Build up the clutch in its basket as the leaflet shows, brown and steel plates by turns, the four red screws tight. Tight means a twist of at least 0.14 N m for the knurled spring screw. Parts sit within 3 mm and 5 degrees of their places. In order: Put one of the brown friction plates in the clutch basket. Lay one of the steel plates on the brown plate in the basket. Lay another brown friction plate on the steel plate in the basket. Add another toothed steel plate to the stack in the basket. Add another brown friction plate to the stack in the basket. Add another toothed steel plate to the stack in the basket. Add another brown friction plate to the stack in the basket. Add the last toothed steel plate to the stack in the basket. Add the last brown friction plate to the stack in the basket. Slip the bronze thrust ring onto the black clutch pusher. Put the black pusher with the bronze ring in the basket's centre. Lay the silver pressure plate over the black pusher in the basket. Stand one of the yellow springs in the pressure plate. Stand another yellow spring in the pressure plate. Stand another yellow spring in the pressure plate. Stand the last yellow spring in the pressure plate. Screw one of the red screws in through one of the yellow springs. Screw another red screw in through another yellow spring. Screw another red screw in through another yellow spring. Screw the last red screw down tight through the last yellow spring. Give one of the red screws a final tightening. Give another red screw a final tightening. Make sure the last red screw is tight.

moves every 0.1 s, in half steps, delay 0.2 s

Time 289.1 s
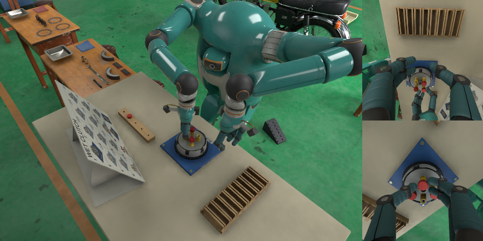C546 R507683412500600500505500600022t500480645i512519647m488520647e477627480 L540659379500600500424500434028t500523645i512478646m488478646e612586392

Rt500504500i500495500m500495500
hold
Rt500504500i500495500m500495500
Rt500499500i500495500m500494500
Ri500495500m500495500
Rt500501500i500499500m500499500
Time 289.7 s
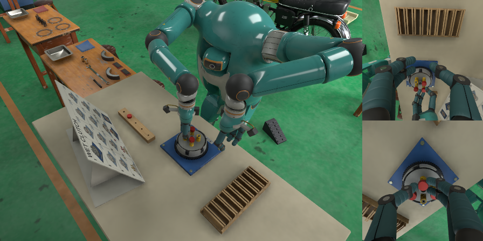C546 R507683412500600500505500600015t500483645i512515647m488515647e477627480 L540659379500600500424500434028t500523645i512478646m488478646e612586392

Rt500509497i500494497m500494497
Rt500517493i500489494m500488494
Rt500522490i500484492m500484492
Rt500520491i500485493
R500498500500526500500
R500498500500574500500e498496501
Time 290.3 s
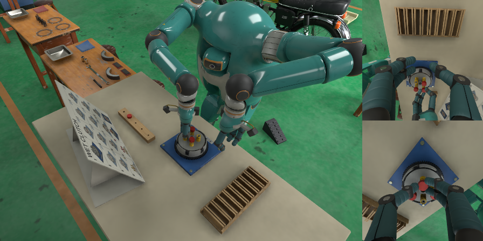C546 R507683412500600500505500600011t500484645i512512646m488512646e477627480 L540659379500600500424500434028t500523645i512478646m488478646e612586392

R500498500498608501500
R500498500498618501500
R500498500500620500500
R500498500500620500500e500500503
